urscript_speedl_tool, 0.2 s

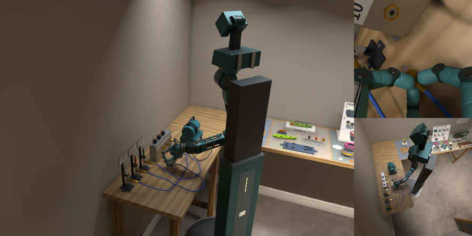R -63 1051 1560, -60 79 15, 76 62 -19, 9, tips 0 -7 133, 14 8 136, -13 7 136. Base. Camera 1930, 0 43 90, 100 -1 0

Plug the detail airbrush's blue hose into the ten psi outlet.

speedl(in_tool([0.100, -0.044, -0.057, 0.42, 0.27, 0.26]), a=5)
rq_move(255)
set_thumb([0.000, -0.006, 0.002])
set_index([0.000, 0.000, 0.000])
set_middle([0.000, 0.000, 0.000])
set_base([0.000, 0.000, 0.00])
